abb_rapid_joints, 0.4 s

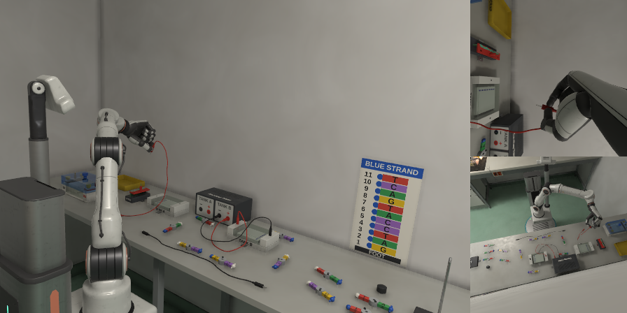R joints -54 19 68 -80 70 -2, 632 429 348, 59 -50 -64, 74 64 18, 0, tips 24 52 154, 26 79 157, 9 64 89, -15 61 79, -31 59 72. Torso joints 318. Base. Camera -588 -926 720, 80 56 -21, 59 -81 7
MoveAbsJ [-54.2,19.2,68.1,-79.8,69.8,-2.1], vmax, fine, tool0;
g_MoveTo 0.0;
Set_thumb [24.3,52.5,154.1];
Set_index [26.0,78.7,156.5];
Set_middle [9.2,64.1,88.8];
Set_ring [-14.7,61.1,79.5];
Set_little [-31.1,59.2,72.1];
Set_torso [318.4];
Set_base [0.0,0.0,0.0];

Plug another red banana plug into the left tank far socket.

MoveAbsJ [-49.9,24.1,74.1,-87.2,66.7,3.0], vmax, fine, tool0;
g_MoveTo 0.1;
Set_thumb [25.4,64.1,148.8];
Set_index [28.0,68.3,150.7];
Set_middle [9.2,64.1,88.7];
Set_ring [-15.0,61.6,79.1];
Set_little [-30.4,59.2,72.0];
Set_base [0.0,-0.2,0.0];
